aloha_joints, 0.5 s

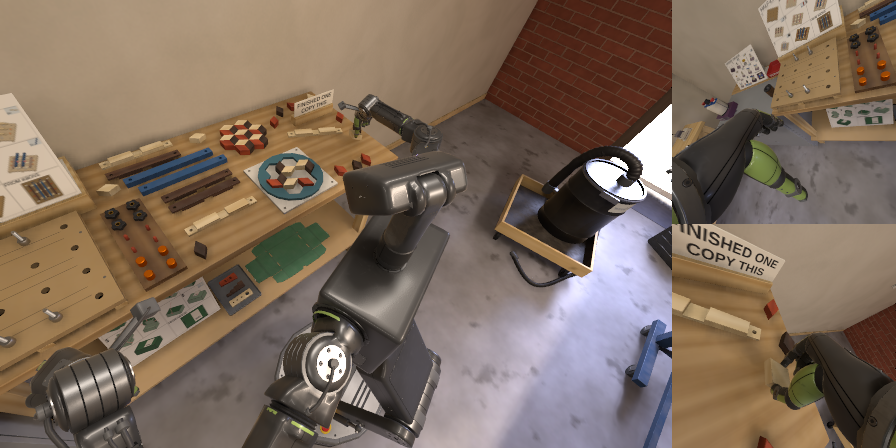R joints 84 82 -93 61 65 -56 51, 431 -740 75, -1 -1 -100, 47 -88 0, 16, tips 15 25 124, 15 69 125, 7 44 67, -10 40 60, -21 41 54. L joints 117 98 -78 126 85 -96 40, 331 427 284, 1 1 -100, -97 -26 -1, 96, tips 15 12 123, 21 -106 124, 4 -106 125, -13 -107 122, -28 -104 102. Torso joints 420. Base. Camera 11 356 889, 22 -58 -79, -85 -51 14
[2.047, 1.708, -1.354, 2.201, 1.482, -1.679, 0.691, 1.00, 0.015, 0.012, 0.123, 0.021, -0.106, 0.124, 0.004, -0.106, 0.125, -0.013, -0.107, 0.122, -0.028, -0.104, 0.102, 1.470, 1.423, -1.625, 1.058, 1.129, -0.974, 0.897, 0.17, 0.015, 0.025, 0.124, 0.015, 0.069, 0.125, 0.007, 0.044, 0.067, -0.010, 0.040, 0.060, -0.021, 0.041, 0.054, 0.420, 0.000, 0.000, 0.000]

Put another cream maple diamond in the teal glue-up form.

[2.047, 1.708, -1.354, 2.201, 1.482, -1.678, 0.691, 1.00, 0.015, 0.012, 0.123, 0.021, -0.106, 0.124, 0.004, -0.106, 0.125, -0.013, -0.107, 0.122, -0.028, -0.104, 0.102, 1.442, 1.539, -1.587, 1.433, 1.129, -0.927, 0.801, 0.02, 0.016, 0.037, 0.122, 0.017, 0.056, 0.122, 0.007, 0.045, 0.063, -0.010, 0.042, 0.056, -0.022, 0.042, 0.051, 0.420, 0.000, 0.000, 0.000]
